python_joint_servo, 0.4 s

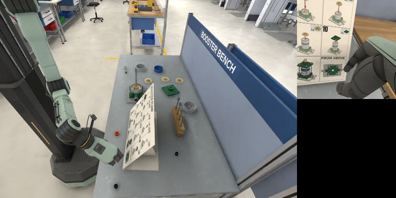R joints 62 13 88 32 -75 -23, 456 -414 109, 19 25 -95, 83 -56 1, 17, tips 19 30 149, 20 82 150, 8 52 89, -13 48 79. Torso joints 781. Base. Camera 565 -767 808, 8 73 -68, 100 -6 4
arm.servo_j([1.085, 0.234, 1.537, 0.553, -1.303, -0.398])
arm.gripper.move(0.017)
arm.move_thumb(0.019, 0.030, 0.149)
arm.move_index(0.020, 0.082, 0.150)
arm.move_middle(0.008, 0.052, 0.089)
arm.move_ring(-0.013, 0.048, 0.079)
torso.move(0.781)
base.move(0.000, 0.000, 0.000)

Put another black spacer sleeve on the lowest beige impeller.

arm.servo_j([1.186, 0.419, 1.239, 0.580, -1.218, -0.494])
arm.move_ring(-0.013, 0.048, 0.080)
